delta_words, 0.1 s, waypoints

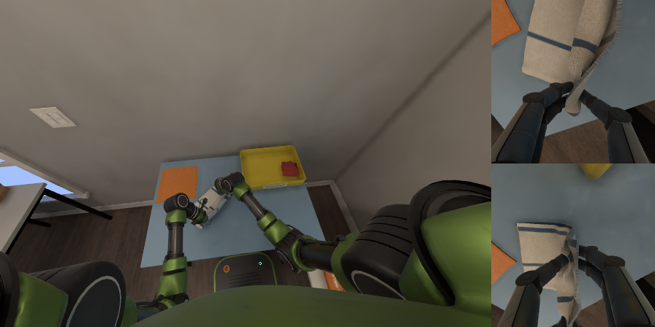R -113 864 367, 0 100 0, 88 0 -48, 4, tips 0 -13 146, 12 9 148, -12 8 147. L -219 864 231, -3 99 12, 91 8 -40, 3, tips 0 14 146, 12 -7 147, -12 -6 148. Base. Head -8 56. Camera 1779, 0 83 56, 100 0 0

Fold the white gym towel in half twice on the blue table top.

R right 8 down 9 near 6 tipaway 0 close 4t500516493i500487494m500488495 L right 7 down 10 near 7 tipnear 2 tipright 1 close 3t500485494i500512495m500513494 B500500500 E497498
